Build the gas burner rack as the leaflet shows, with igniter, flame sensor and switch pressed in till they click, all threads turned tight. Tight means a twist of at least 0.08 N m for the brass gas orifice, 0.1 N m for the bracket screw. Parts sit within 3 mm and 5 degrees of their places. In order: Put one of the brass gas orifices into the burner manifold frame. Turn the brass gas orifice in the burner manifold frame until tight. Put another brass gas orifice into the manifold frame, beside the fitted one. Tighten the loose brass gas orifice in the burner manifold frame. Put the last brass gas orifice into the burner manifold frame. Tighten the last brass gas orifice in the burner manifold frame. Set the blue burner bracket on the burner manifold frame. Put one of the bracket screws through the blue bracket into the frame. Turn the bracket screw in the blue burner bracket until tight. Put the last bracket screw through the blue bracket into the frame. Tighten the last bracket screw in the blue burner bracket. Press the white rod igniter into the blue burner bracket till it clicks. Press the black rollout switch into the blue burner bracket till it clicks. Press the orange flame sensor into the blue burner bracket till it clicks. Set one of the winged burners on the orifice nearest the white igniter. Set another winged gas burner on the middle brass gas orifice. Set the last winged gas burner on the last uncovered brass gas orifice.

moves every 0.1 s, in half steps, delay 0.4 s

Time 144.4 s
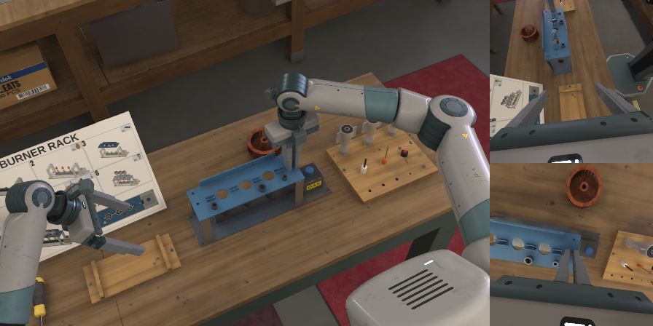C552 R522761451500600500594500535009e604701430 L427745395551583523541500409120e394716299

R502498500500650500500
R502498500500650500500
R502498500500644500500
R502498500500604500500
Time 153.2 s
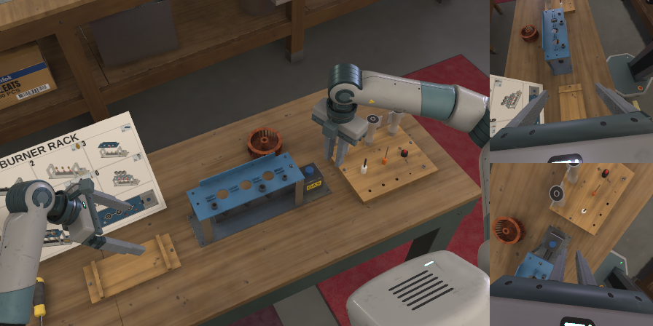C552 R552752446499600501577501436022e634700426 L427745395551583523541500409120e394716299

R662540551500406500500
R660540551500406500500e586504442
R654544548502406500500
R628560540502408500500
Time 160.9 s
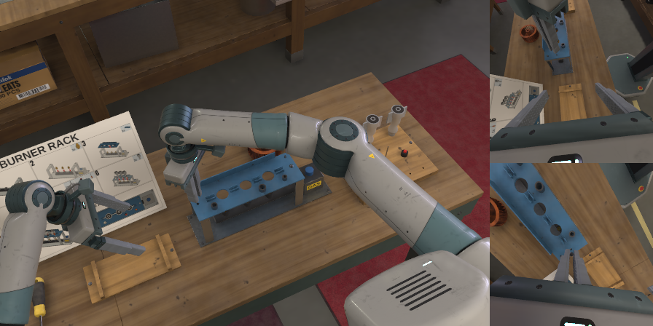C552 R460753422500600500466500406010e545695410 L427745395551583523541500409120e394716299

R506498499
hold
R504498499
hold
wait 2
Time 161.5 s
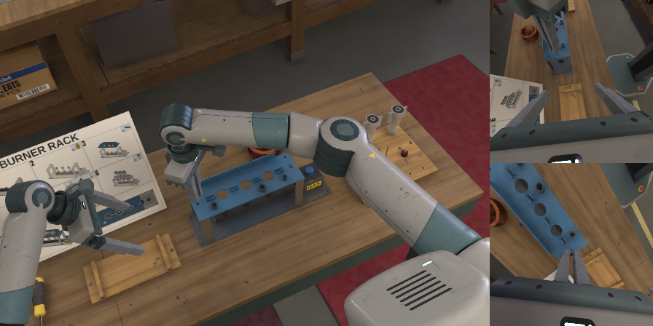C552 R461753422500600500466500406010e545695411 L427745395551583523541500409120e394716299

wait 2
R504514499500490500500
R504526499500484500500
R504532499500484500500
R502528500
R502522500
R502518500
R504512497
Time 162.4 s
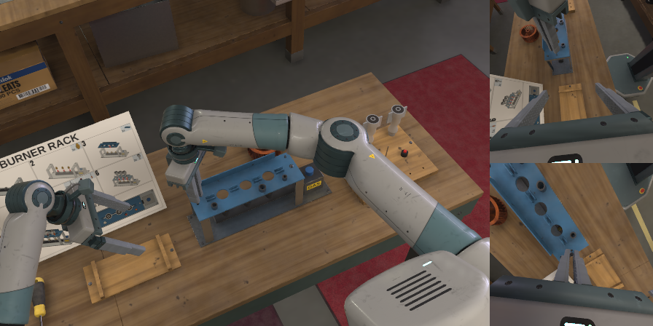C552 R461755422500600500469500405010e545696411 L427745395551583523541500409120e394716299

hold
hold
hold
R504500499500548500500
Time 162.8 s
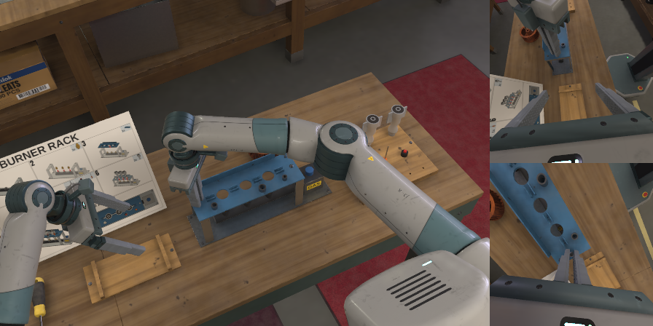C552 R461760423500600500473500404010e545698411 L427745395551583523541500409120e394716299

R504500499500594500500
R504500499500632500500
R504500499500646500500
R504500499500650500500
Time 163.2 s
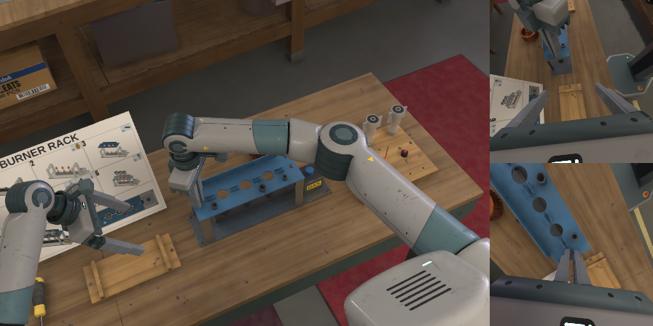C552 R461761422500600500472500404010e545699411 L427745395551583523541500409120e394716299

R504500499500652502500
R504500499500652502500
R504500499500652502500
R504500499498652500500
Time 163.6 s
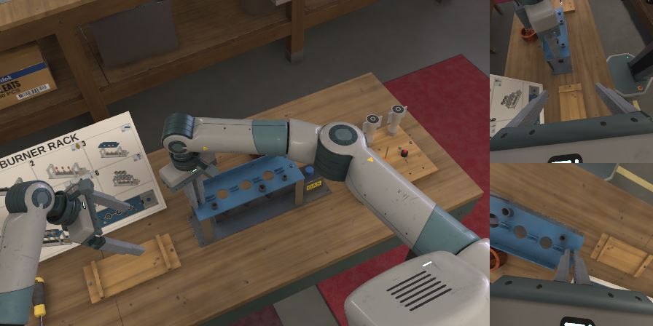C552 R460761422500600500417500444010e545699411 L427745395551583523541500409120e394716299

R504500499498652500500
R506500499500652500500e493514495 Le501500506
R506500499500652500500
R506500499500652500500
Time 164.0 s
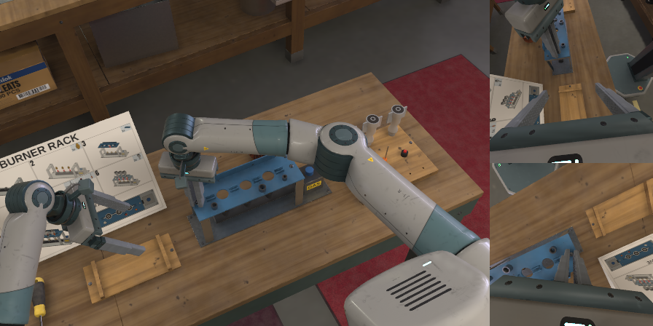C552 R460761422500600500403500526010e545699411 L427745395551583523541500409120e394716299

R506500499500652500500
R506500499500650500500
R506500499500650500500
R506500499500652500500
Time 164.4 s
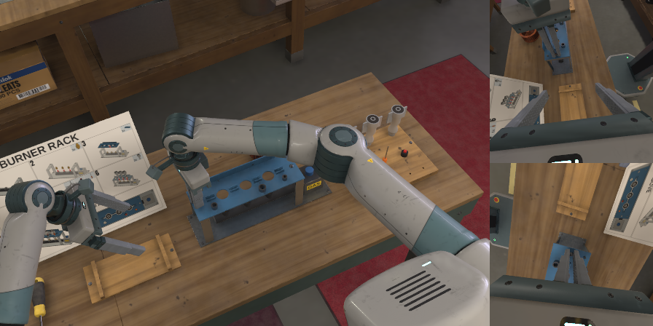C552 R460761422500600500456500590010e545700411 L427745395551583523541500409120e394716299

R506500499500652500500
R506500499500652498500
R506500497498652498500
R506500497498652500500e489516494
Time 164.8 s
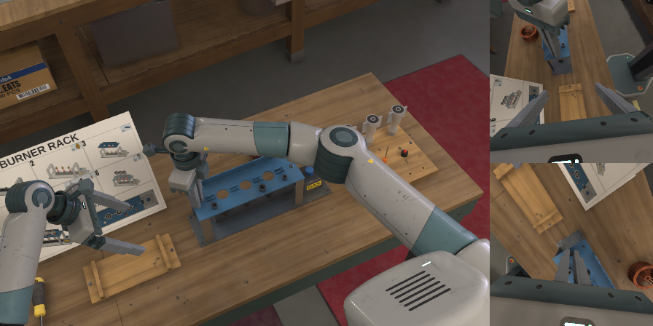C552 R460761423499600500538500592010e545701411 L427745395551583523541500409120e394716299

R506500497500652500500
R506500497500652500500
R506500497500652500500
R504500497500652500500
